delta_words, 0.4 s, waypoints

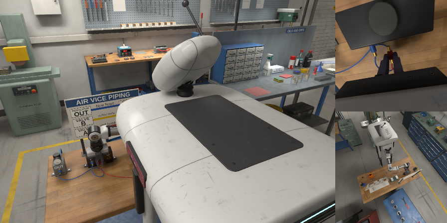R -391 829 967, -5 99 11, 91 0 41, 13. Base. Camera 880, 0 46 89, 100 0 0

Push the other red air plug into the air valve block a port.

R right 2 down 2 away 5 tipaway 0 close 12
